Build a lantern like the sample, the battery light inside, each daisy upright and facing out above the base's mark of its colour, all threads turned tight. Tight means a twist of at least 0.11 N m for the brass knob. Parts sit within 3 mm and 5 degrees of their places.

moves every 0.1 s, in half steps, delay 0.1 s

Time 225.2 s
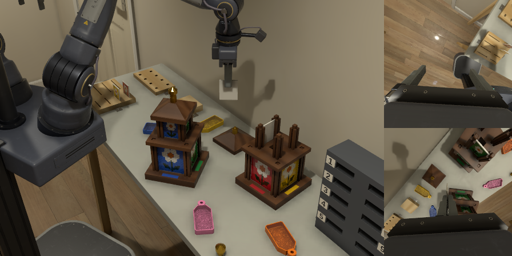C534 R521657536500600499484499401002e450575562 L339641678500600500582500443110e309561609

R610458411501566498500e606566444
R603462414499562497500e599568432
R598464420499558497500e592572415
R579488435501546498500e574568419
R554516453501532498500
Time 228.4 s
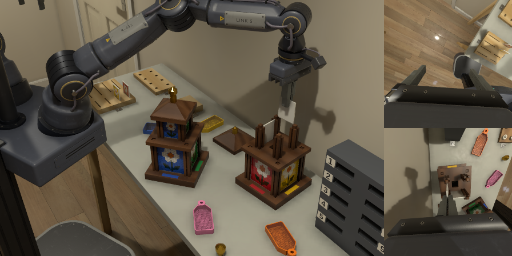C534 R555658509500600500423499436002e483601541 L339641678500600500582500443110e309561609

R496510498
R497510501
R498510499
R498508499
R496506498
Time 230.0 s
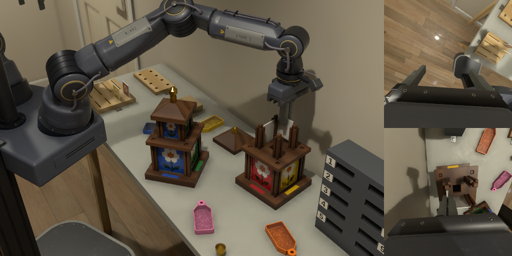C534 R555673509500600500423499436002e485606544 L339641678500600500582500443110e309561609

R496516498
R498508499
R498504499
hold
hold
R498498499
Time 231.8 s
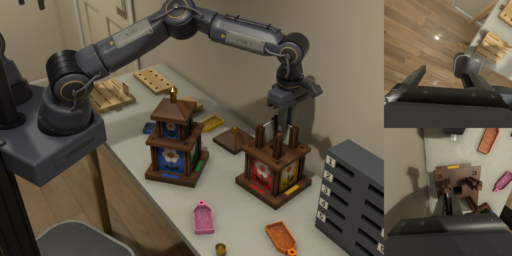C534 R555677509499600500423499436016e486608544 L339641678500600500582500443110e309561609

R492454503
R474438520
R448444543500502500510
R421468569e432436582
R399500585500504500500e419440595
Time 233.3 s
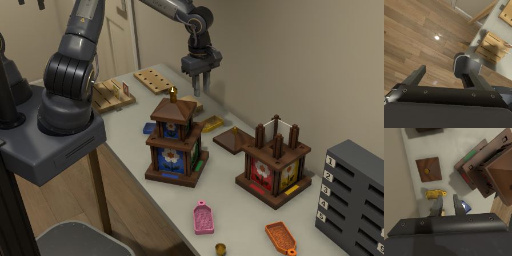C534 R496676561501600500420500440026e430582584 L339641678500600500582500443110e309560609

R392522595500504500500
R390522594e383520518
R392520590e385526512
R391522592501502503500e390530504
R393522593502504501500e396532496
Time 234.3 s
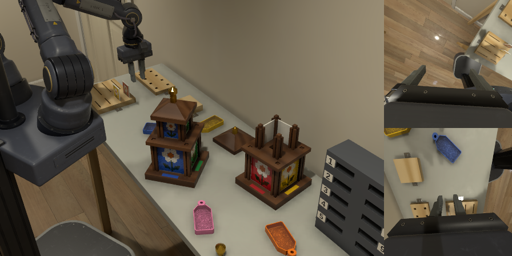C534 R438688612501600500416500445026e369597587 L338641678500600500582500443110e309561609

R405526583e452542493
R417534572502502501500e465540498
R451540542e483534507
R477544518e494530511
R496540503
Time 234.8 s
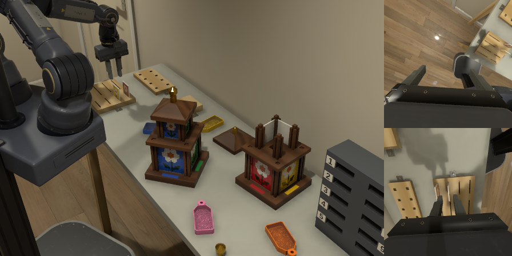C534 R419695629501600499415500447026e361606586 L338641678500600500582500443110e309561609

R501530498
R501516498
hold
hold
hold
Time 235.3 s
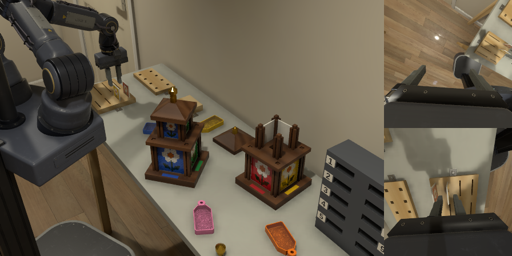C534 R418702630501600500415500447026e361609587 L338641678500600500582500443110e309561609

hold
hold
R504498497
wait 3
R502514496
R502526496499500502500
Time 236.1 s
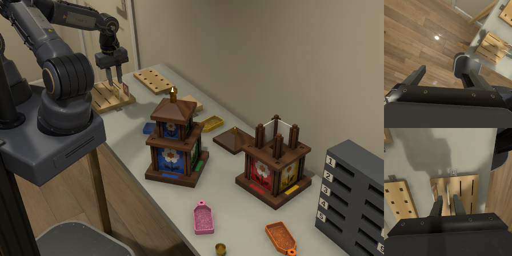C534 R418702630501600500415500447026e362609588 L338641678500600500582500443110e309561609

R502532496
R499528497
R499518497
hold
hold
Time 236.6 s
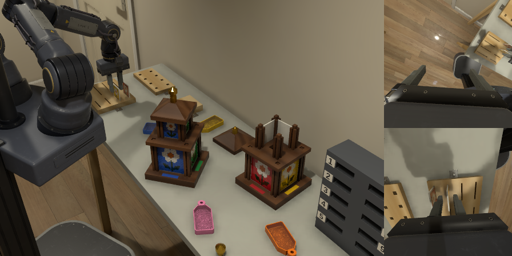C534 R418709630500600499415499447026e363612590 L338641678500600500582500443110e309561609

R501498498500500500474
hold
hold
hold
hold
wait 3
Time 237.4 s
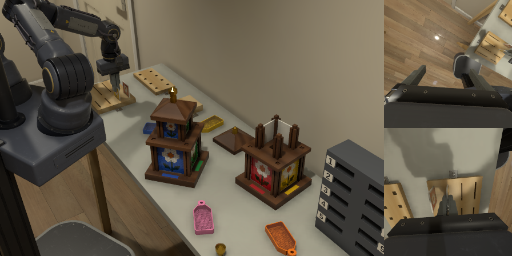C534 R418709630499600499415499447002e363612590 L338641678500600500582500443110e309561609

hold
hold
R503476499e493492492
R507454495e491480486
R523434478503494499500e500462482
R545428456501484498500e513450484
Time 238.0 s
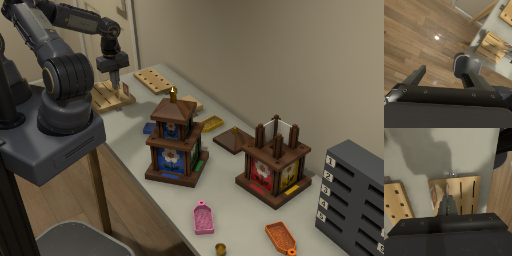C534 R419703629500600499416499446002e363608588 L338641678500600500582500443110e309560609

R569438432500474500500e531444492
R588450413500468500500e548440498
R595462405500468500500e562444503
R595462403498466499500e569444502
R597462404498466499500e576446501
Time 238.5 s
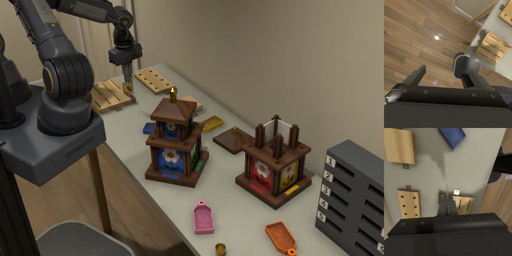C534 R436690613500600500429500430002e372596587 L339641678500600500582500443110e309561609

R598462402500464500500e585446497
R596462406500466500500e590450492
R597462404498464499500e593452485
R596462406499466497500e596454480
R597462404501466498500e600458473
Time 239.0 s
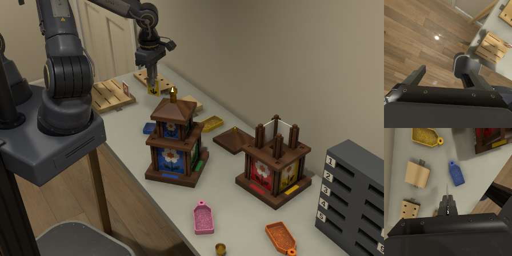C534 R461681589499600500454500411002e394582585 L338641678500600500582500443110e309561609

R598460402500464500500
R597462404498464499500
R597460404498464499500
R596462406498466499500e593480451
R596462406500466500500e589486450
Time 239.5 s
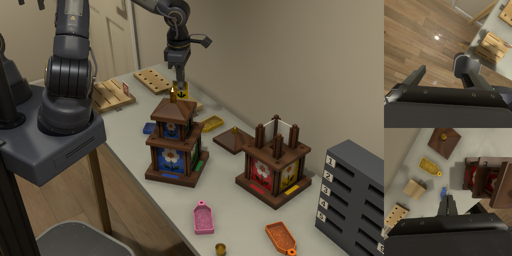C534 R485671565500600500483500401002e420571575 L339641678500600500582500443110e309561609

R595462408501466498500e587492446
R597462404501466498500e585494441
R597462404499466497500e583502440
R595462405498464499500e583510440
R593462408500466500500e580518445
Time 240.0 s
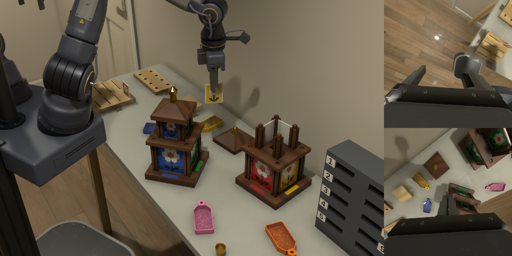C534 R510661540500600500513500401002e442569560 L339641678500600500582500443110e309561609

R595460403500466500500e584528442
R595462405501466498500e583538444
R595462405501466498500e584548442
R595462405501466498500e587558437
R590464409499468497500e586566430
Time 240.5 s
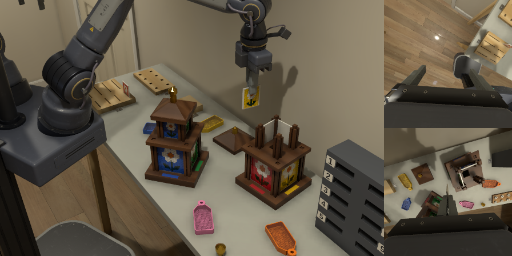C534 R535652517500600500543500410002e464577545 L339641678500600500582500443110e309561609

R585470414499470497500
R563496436501476498500
R541524456501484498500
R520536479
R505532494
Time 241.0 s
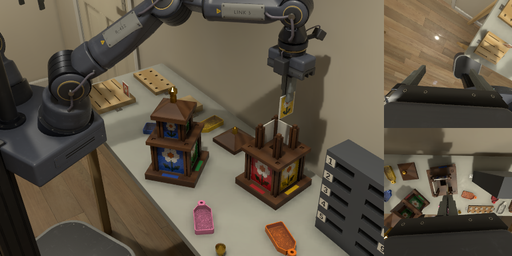C534 R553649498500600500563501422002e481594528 L339641678500600500582500443110e309560609

R498526499
R496522498
R496516498
hold
hold
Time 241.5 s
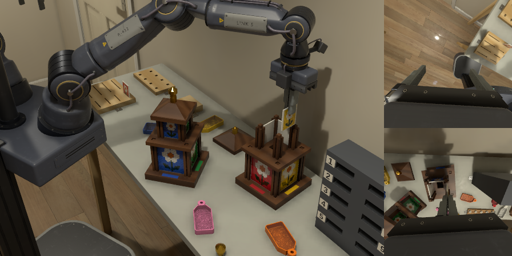C534 R554656497500600500563500423002e482596528 L339641678500600500582500443110e309560609

hold
hold
hold
R496496500
hold
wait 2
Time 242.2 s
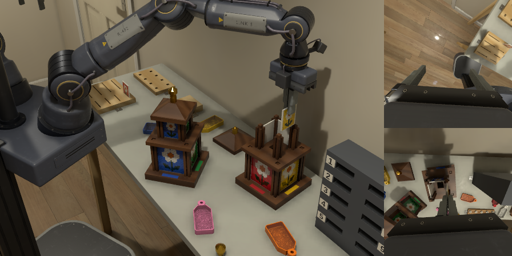C534 R554656498500600500563500423002e482596529 L339641678500600500582500443110e309560609

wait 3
R497498501
R496500503500498500500
R498504504
R497506501
R497508501
R498510499
R497510501
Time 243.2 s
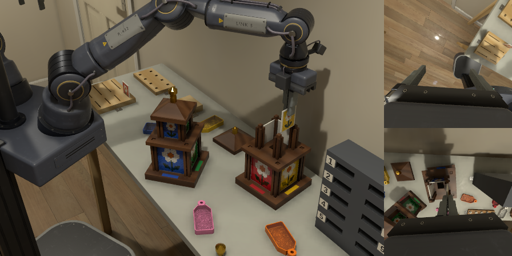C534 R554657498500600500564500423002e482596529 L339641678500600500582500443110e309560609

R496510498
R496508498
R498508499
R497508501
R497510501
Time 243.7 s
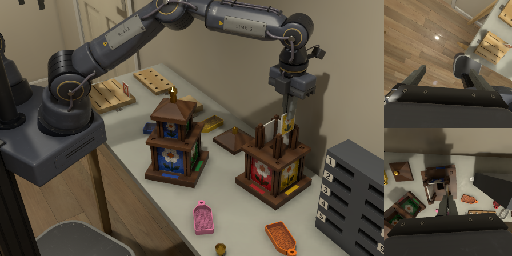C534 R554661498500600500564500423002e483596530 L339641678500600500582500443110e309560609

R498508499
hold
hold
hold
R496514500
